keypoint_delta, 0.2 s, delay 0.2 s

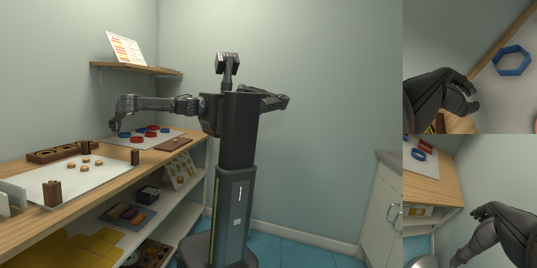R 239 180 1674, 0 100 0, -45 0 89, 81, tips 13 -10 103, 18 89 104, 3 90 105, -11 90 102, -24 88 86. L -556 327 1414, -1 100 1, 87 1 -49, 16, tips 13 -25 104, 20 -52 105, 5 -55 105, -9 -34 55, -18 -33 50. Base. Camera 406, 1 22 98, 100 -6 0

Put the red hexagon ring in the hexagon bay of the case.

R500500500501500500500500500 L579504618495501501508501501t500498500i500500500m500502499r500499500l500500500 B500500500
